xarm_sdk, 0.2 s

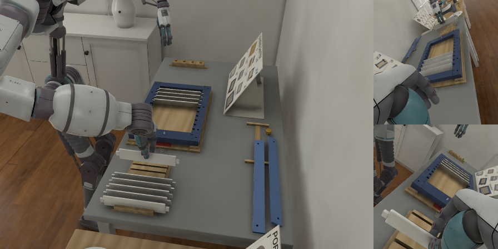R 458 -406 905, 1 -4 -100, 1 100 -4, 0, tips 21 47 152, 30 67 154, 6 67 154. L 341 432 993, 1 0 -100, -46 89 0, 50, tips 22 -23 153, 29 -93 155, 6 -93 154. Base. Camera 757 -1329 1736, -13 80 -59, 99 16 0
right.set_servo_cartesian([458.3, -406.2, 905.1, -177.5, 0.4, 179.6])
right.set_gripper_position(0)
right.move_thumb(21.3, 46.6, 152.4)
right.move_index(29.7, 66.7, 153.6)
right.move_middle(6.1, 67.1, 154.2)
left.set_servo_cartesian([341.4, 431.5, 992.7, -179.8, 0.3, -152.5])
left.set_gripper_position(354)
left.move_thumb(21.5, -23.0, 152.7)
left.move_index(29.3, -92.7, 154.7)
left.move_middle(5.5, -93.3, 154.1)
base.move(0.0, 0.0, 0.0)

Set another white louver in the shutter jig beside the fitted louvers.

right.set_servo_cartesian([462.3, -342.9, 918.2, -183.1, 0.5, 179.6])
right.move_thumb(24.4, 73.1, 140.9)
right.move_index(29.0, 50.2, 146.1)
right.move_middle(6.9, 57.6, 149.4)
left.set_servo_cartesian([342.1, 431.7, 992.4, -179.9, 0.3, -152.5])
left.set_gripper_position(357)
left.move_thumb(21.6, -23.1, 152.8)
base.move(0.1, 0.0, 0.0)
